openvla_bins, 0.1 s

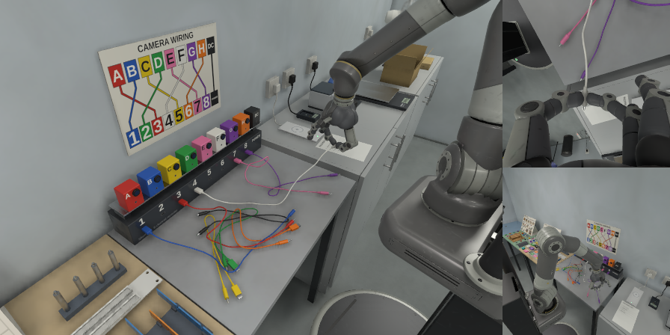R 293 -78 1031, 7 71 70, -56 -56 61, 3, tips 0 -16 158, 30 94 176, 0 10 160, -30 95 176. Base. Camera 1558, 1 -80 -60

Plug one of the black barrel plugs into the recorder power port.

133 135 133 127 132 133 0 128 128 128 128 128 128 128 128 128 128 128 128 128 128 128
